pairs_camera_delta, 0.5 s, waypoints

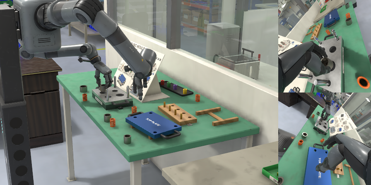R -1 5 1910, 0 94 33, -16 -33 93, 75, tips 17 1 124, 28 92 125, 6 92 124, -13 40 66. L -205 -42 2354, 1 95 32, -85 -17 50, 33, tips 17 -21 123, 26 -70 125, 6 -71 124, -13 -42 57. Base. Camera 828, -1 -94 -33

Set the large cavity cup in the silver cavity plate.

R: position x=+0 y=+0 z=+0 grip=+1 thumb thumb_x=+0 thumb_y=+0 thumb_z=+0 index index_x=+0 index_y=+0 index_z=+0 middle middle_x=+0 middle_y=+0 middle_z=+0 ring ring_x=+0 ring_y=+0 ring_z=-1 | L: position x=-3 y=+6 z=+2 rotation rx=+0.5 ry=+0.2 rz=-0.5 grip=-15 thumb thumb_x=+2 thumb_y=-24 thumb_z=-6 index index_x=-1 index_y=+12 index_z=-3 middle middle_x=+0 middle_y=+12 middle_z=-4 ring ring_x=+0 ring_y=+0 ring_z=+0 | base forward=+0 left=+0 turn_left=+0.0
